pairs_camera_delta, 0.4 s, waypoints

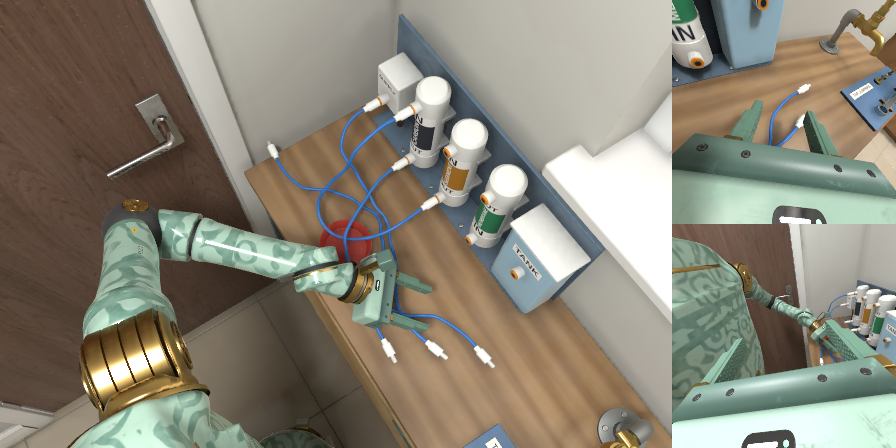R 145 350 644, -60 -69 40, 79 -59 17, 110. L 146 143 1042, 86 34 39, -16 89 -43, 58. Base. Camera 1103, -6 -39 -92

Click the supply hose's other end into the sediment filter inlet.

R: position x=+0 y=+0 z=+0 | L: position x=+12 y=+55 z=+11 rotation rx=+4.2 ry=+4.7 rz=+11.7 | base forward=+0 left=+0 turn_left=+0.0
